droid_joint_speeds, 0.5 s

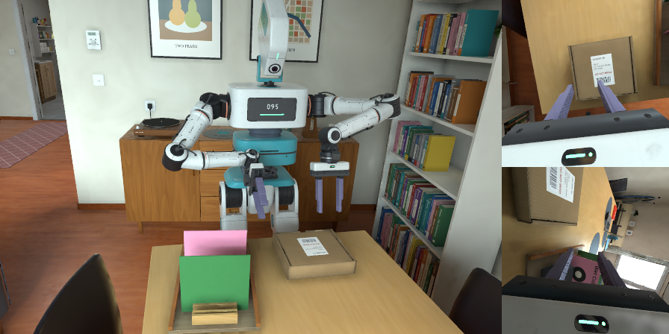R joints 60 32 -105 132 -14 -101 10, 460 -95 174, 91 1 -41, 41 0 91, 60. L joints 102 37 -111 112 -102 70 78, 476 143 170, 26 0 -96, 0 -100 0, 60. Torso joints 371. Base. Camera 1519 -357 730, -92 19 -35, 19 98 3

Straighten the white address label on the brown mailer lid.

[0.00, 0.00, 0.00, 0.00, 0.00, 0.00, 0.00, 0.53, 0.12, 0.14, 0.01, 0.09, 0.09, 0.05, -0.09, 0.53, 0.001, 0.000, 0.000, 0.000]
